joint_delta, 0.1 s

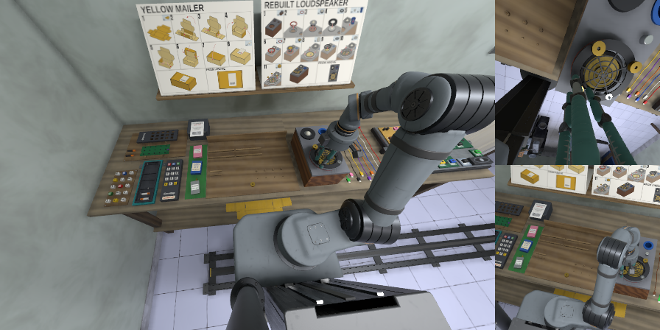R joints 83 -72 18 120 -14 50 -90, 377 -213 993, 0 0 -100, 92 -40 0, 35. Torso joints 794. Base. Camera 8 162 1614, 52 -5 -85, -10 -100 0

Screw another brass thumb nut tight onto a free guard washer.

R527469508484497507227500 B500500500
